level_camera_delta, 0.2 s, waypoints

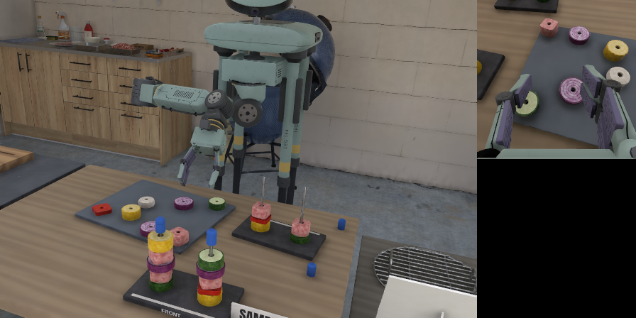R -85 441 1007, -18 62 -76, -97 0 23, 68. Base. Camera 526, 2 35 94, 100 -5 0

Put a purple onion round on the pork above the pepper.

R473506508501497500500 B500500500
